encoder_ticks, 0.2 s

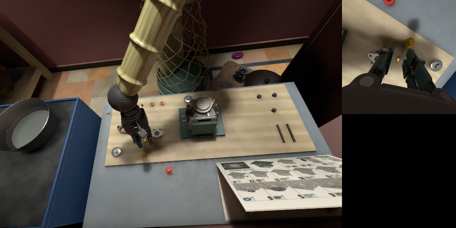R joints 113 20 -52 100 88 -40 95, 512 -796 70, 18 -13 -98, -53 -84 2, 30. Torso joints 742. Camera 785 -843 670, -39 29 -87, 74 67 -10
3337,2278,1457,3190,3046,1599,3124,30,742

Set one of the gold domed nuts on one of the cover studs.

3334,2295,1467,3184,3069,1610,3147,30,743
